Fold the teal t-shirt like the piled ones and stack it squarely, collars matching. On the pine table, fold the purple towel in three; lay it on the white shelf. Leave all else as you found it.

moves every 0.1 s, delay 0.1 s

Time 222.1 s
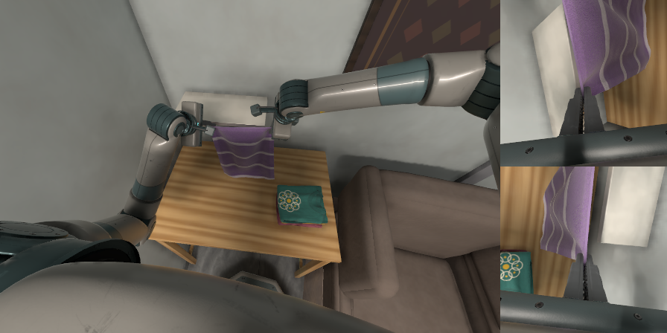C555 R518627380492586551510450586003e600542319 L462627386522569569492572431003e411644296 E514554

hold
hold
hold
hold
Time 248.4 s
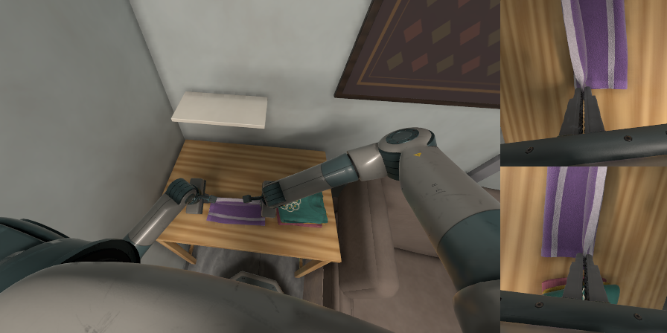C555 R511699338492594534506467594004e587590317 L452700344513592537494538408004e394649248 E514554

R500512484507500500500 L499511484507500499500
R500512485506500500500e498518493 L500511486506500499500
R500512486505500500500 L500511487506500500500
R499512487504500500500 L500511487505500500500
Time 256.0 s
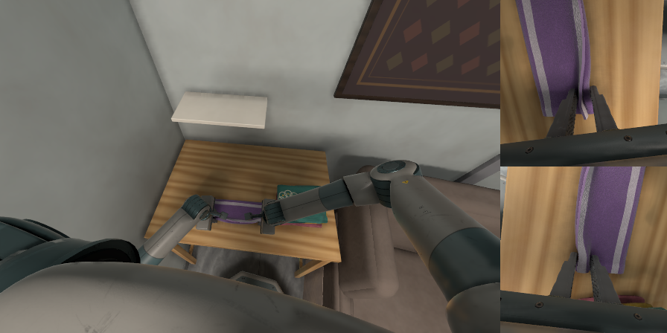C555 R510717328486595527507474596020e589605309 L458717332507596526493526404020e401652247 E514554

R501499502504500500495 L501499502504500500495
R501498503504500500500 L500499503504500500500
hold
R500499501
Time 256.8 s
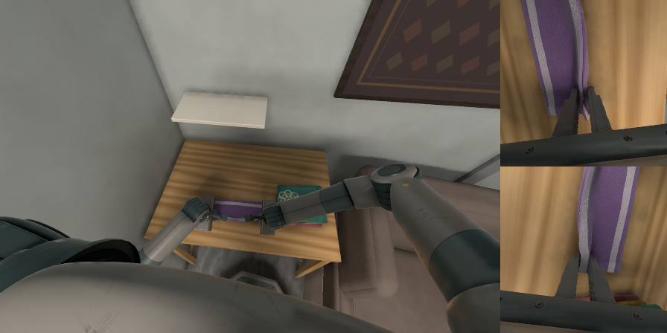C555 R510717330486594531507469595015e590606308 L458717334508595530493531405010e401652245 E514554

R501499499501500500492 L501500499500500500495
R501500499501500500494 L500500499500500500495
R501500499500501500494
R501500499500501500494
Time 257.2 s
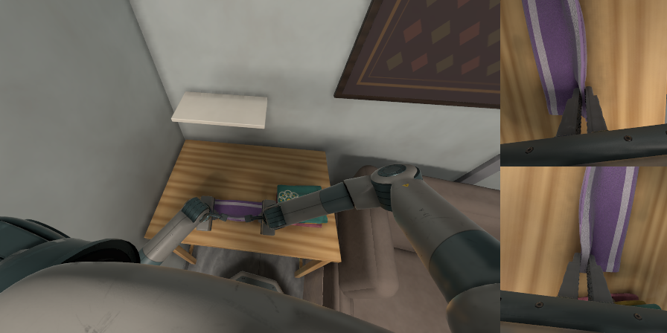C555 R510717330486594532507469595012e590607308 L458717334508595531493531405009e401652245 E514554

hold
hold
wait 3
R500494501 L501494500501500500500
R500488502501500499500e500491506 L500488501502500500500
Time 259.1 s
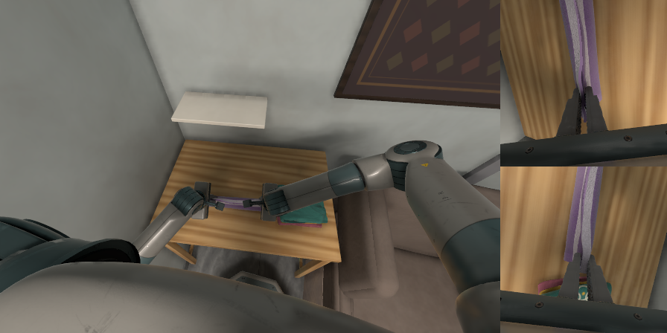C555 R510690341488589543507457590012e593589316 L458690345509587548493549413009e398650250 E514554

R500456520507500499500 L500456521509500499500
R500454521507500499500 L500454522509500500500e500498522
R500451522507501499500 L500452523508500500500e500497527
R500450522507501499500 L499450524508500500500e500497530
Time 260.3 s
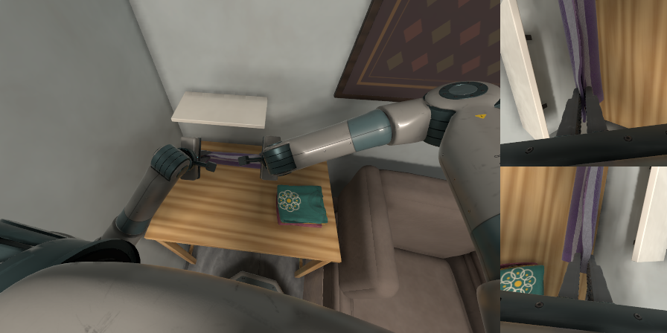C555 R509644363490577563507438578012e594560321 L457644368512572569493570429008e399647276 E514554

R499460519507500500500e499475501 L499459520507500499500e503490532
R499460519507500500500 L498460520506500500500e503487530
R499463519507501499500 L498462520506500500500e503488529
R499464518506501499500 L498463519506500500500e503488528
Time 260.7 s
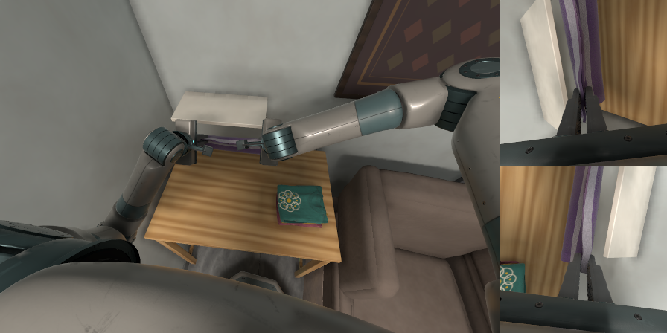C555 R508629371490572569507431572011e594549322 L456628376512566574494575434008e400643290 E514554

R499465518506501499500 L498465519506500499500e502489526
R499466517506500500500 L498466518506500499500
R499467517507500500500 L498467518506501499500
R499470515506500500500 L498470516506500500500
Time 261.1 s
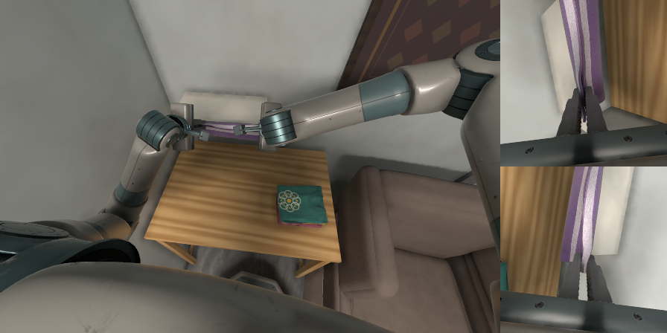C555 R508619377492568573507427568011e593544322 L455619382513562578495579438008e400640296 E514554

R499479510 L499478511505500500500
R500488504503501499500
hold
R501498499501500500500
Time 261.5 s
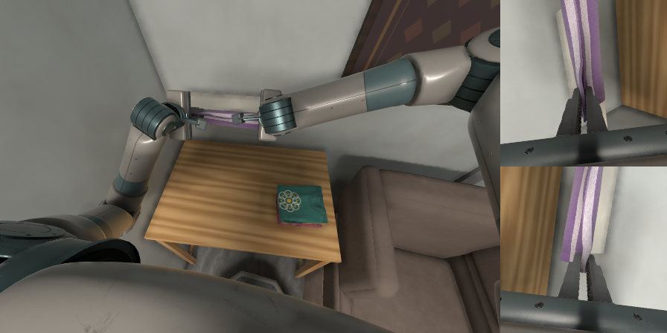C555 R507611381492564577507423564011e592540321 L454611386513558580495582442008e401637301 E514554

hold
hold
hold
hold
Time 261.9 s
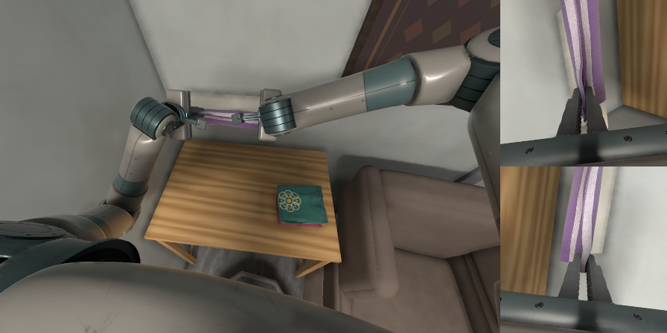C555 R507611381492563577506423564011e593540321 L454611386514558581495582443008e401637301 E514554

hold
hold
hold
hold
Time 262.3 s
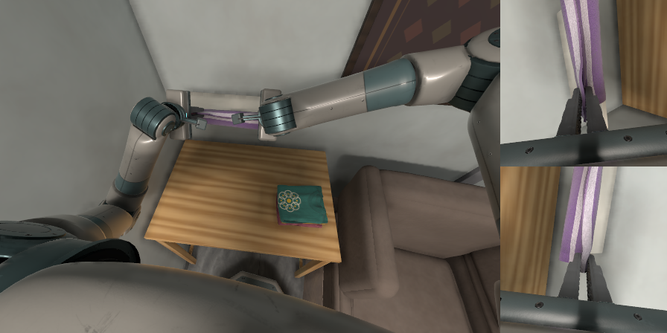C555 R507611381492563577506423564011e593540321 L454611386514558581495582442008e401637301 E514554

hold
R500497507 L500497508501500500500
R499495517501501500500 L498496517502500500500
R498495525502501500500 L497495525
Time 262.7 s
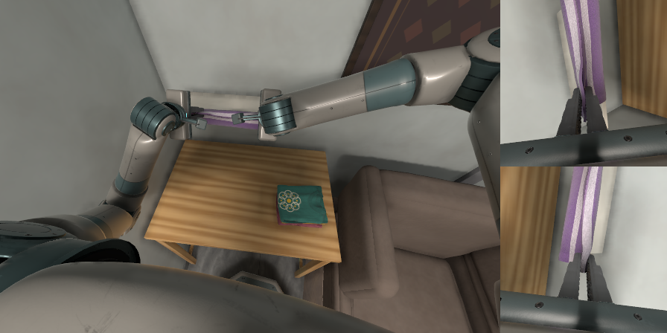C555 R507611383492563577506423564011e592540322 L454611388514558581495582443008e401637302 E514554

R498495528e492499503 L497495528502500500500e499493510
R498496528502500500500 L497495529503500500500e499492511
R498496529502500500500 L497496529
R498496529502500500500 L497496529
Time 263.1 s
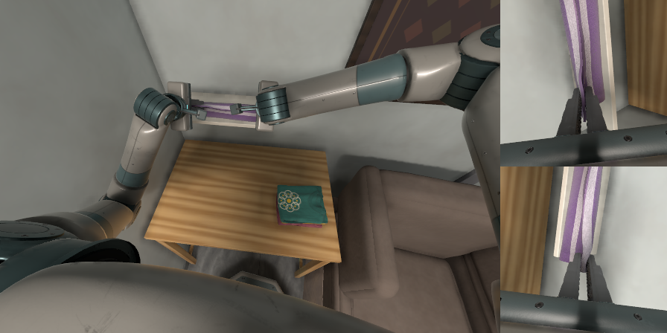C555 R506610392492562578507422563011e589540322 L453610397514556581495583444008e401634306 E514554

R498497530502500500500 L497496530503500500500
R498498532 L497498532
R498499534 L497499534
R497500536 L497500537
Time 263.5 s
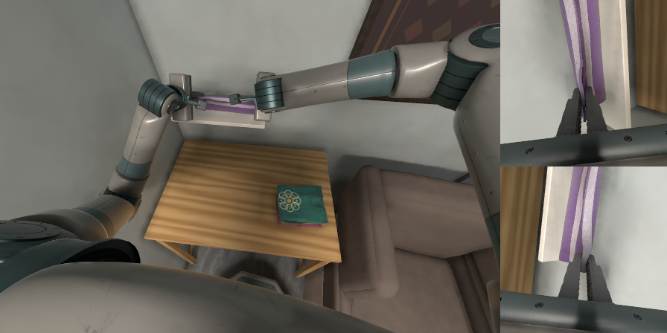C555 R505609403492561579506421562011e586541324 L452609408514555582495584445008e402632310 E514554

R497501537e481506505 L497500538502500500500e504490514
R497501537501501500500 L497501538
R498501536 L497502536
R498502533 L497502533502501500500
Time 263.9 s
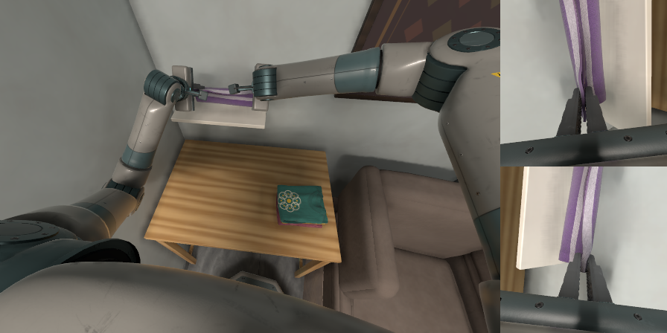C555 R503610416493561579507421562011e579543325 L451610421514554583495584446008e404629314 E514554

R499502529 L498502529
R500504524 L499503525
R500505520 L500505521501500500500
R500507517 L500507517
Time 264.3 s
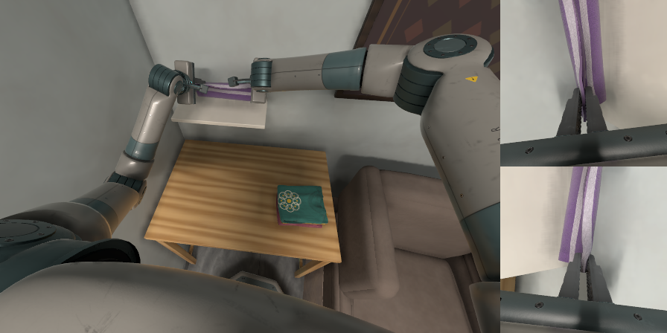C555 R503612426493561579507421561011e574546326 L450612432515554583494584447008e406627317 E514554

R501509515 L500509515500500500500
R501510512 L500510511
R501511507 L500510507499500500500
R501511501500500500500 L500510501499499500500
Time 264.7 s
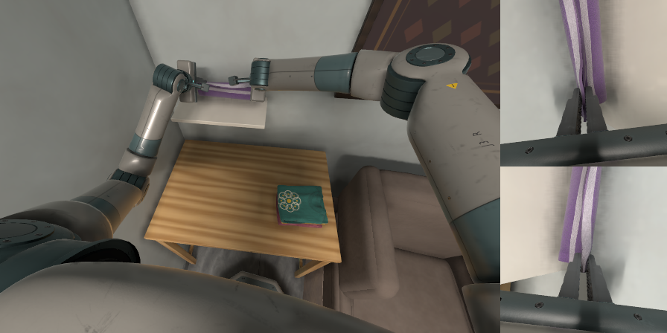C555 R502615431493561579507421561011e571550327 L449615437515554583494584446008e408627318 E514554

R501511495499500500500 L500510495498499501500
R500511490498500500500 L500511490498500501500e497503496
R500511486497500500500 L499511487498500501500e494503494
R500511485497500501500 L499511485498500500500
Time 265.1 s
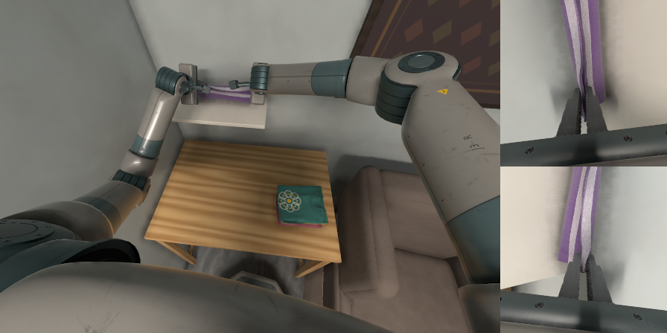C555 R502619431493562578507422562011e571552327 L449619436514556581494583444008e407628317 E514554

R500511485 L499511485497500500500
R500511486498501500500 L500511486497500500500
R500511486498501500500 L500511486497500501500
R500511486498500500500e500504500 L499511486497500501500
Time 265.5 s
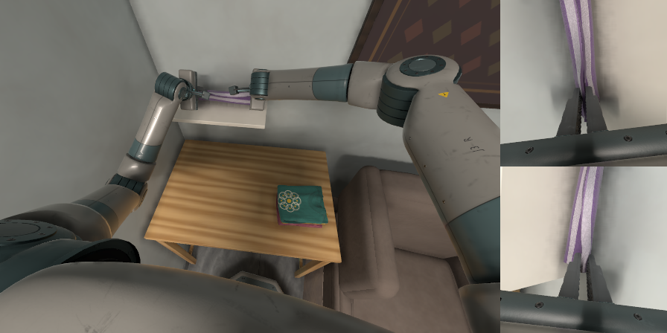C555 R502623427492564577507424564011e573553327 L449623432514559580494581442008e406629315 E514554

R499512486498500500500e499504500 L499510486497500501500
R499511487497500500500 L499511487497500500500
R500511488 L499511488496500500500
R500511488497500501500 L500511489496500500500
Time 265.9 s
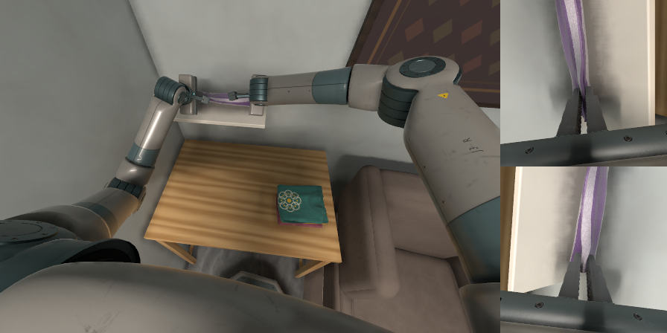C555 R501627422493566575507426566011e573554326 L448627428514562577494579439008e404631312 E514554

R500511489497500501500 L500510490496500501500
R500511490497500501500 L500510491496500501500
R500510491497500500500 L500510491496500501500
R501507493 L500507493
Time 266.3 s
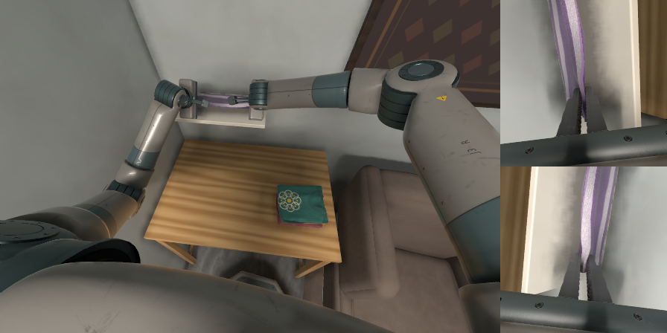C555 R501631419492568572508428569011e574556326 L448631425514565575493576435008e404632311 E514554

R501503496498500500500
hold
hold
hold
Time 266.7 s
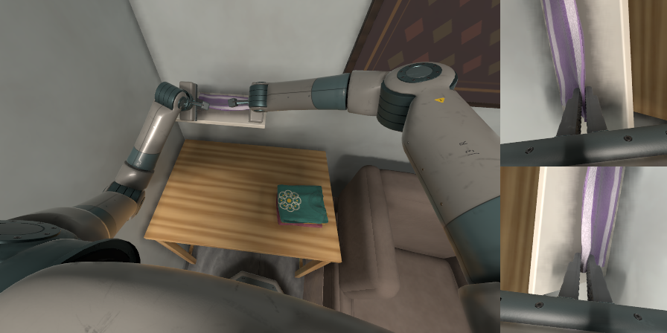C555 R501633419492570571507429570011e574556327 L448632424514566574493575434008e404632310 E514554

R501499497 L500499497
R500500495 L500499495
R500500493 L500499494
R500499493 L500499493
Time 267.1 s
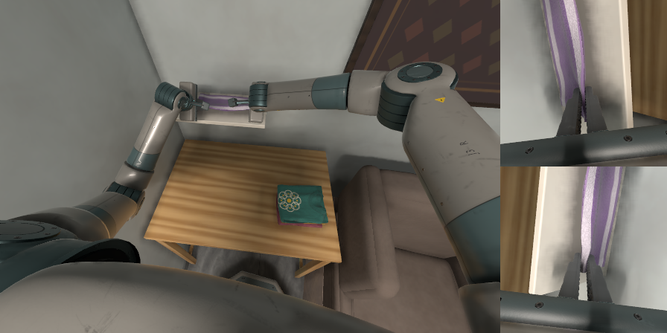C555 R501633418492570571507429570011e574556326 L448633423514566574493575434008e403633310 E514554

R500498493 L500499494
R501498494500500500510 L500498494499500500510
R501498495500500500503 L500497495499500500505
R501497496499500500510 L500500494498500501508
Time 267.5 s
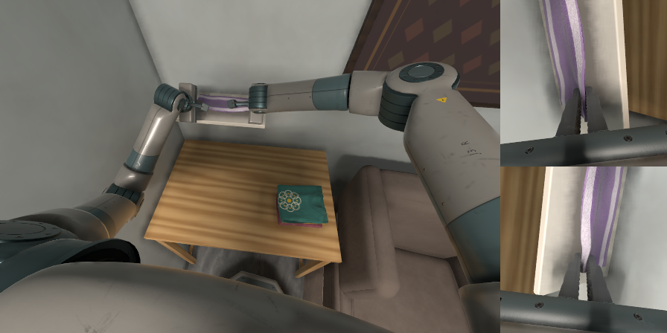C555 R500632416492570571507429570021e574556326 L448632422514566574493575434017e403633309 E514554

R501497495 L500498495498500501500
R500497494498500501508 L500496495498500500515
R500497492497500501500 L500499491496500500500e499494504
R499498488495500501500 L500500488494500500500
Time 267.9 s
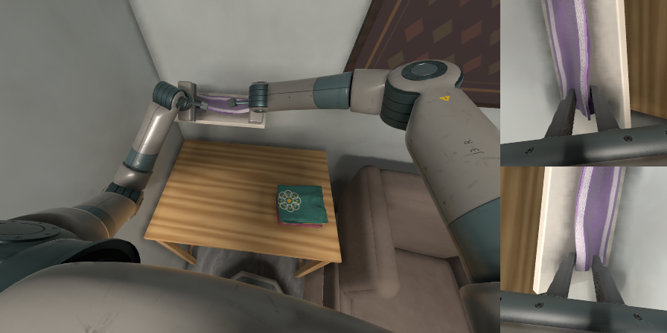C555 R500632416492570571508430571031e575554326 L447631421513567573493574433028e402632310 E514554

R499498486495500500500 L500500485494500501500
R499498485496500500500 L499499484
R500498485 L499499484497500501500
R500498483498500501500 L499498483497500500500
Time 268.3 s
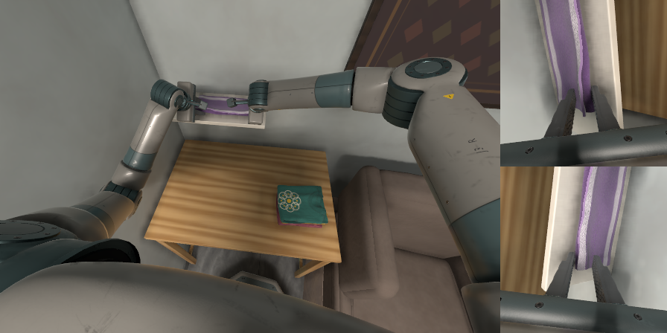C555 R500632412491574567508434574032e576553326 L447632417513571569492570429029e401632310 E514554

R499498482498500501500 L499498482
R499498481498500500500 L500498481498500500500
R498498481497500500500 L499498481498500500500
R499497481 L499497482498500500500
